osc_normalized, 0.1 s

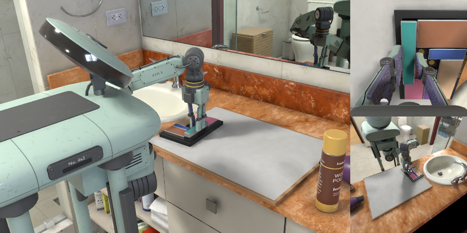R 572 90 67, 0 0 -100, -18 98 0, 22. Base. Camera -269 -825 673, 57 71 -42, 76 -65 -6

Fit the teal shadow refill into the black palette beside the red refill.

[0.000, 0.000, -0.012, 0.000, 0.000, 0.000, 0.77, 0.000, 0.000, 0.000]
